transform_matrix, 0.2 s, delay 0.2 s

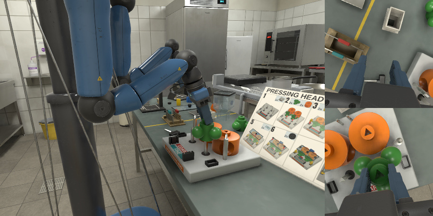R 394 -71 971, 34 4 -94, 11 -99 0, 33. L 374 334 1033, 32 13 -94, 52 -85 6, 44. Base. Camera 214 -726 1208, 3 96 -28, 100 -4 -3
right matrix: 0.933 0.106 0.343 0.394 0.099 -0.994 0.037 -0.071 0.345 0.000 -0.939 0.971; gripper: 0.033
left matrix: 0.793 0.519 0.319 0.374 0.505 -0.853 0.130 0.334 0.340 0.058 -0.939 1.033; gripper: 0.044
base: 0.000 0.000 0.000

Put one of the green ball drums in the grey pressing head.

right matrix: 0.933 0.106 0.343 0.393 0.100 -0.994 0.037 -0.071 0.345 0.000 -0.939 0.937; gripper: 0.025
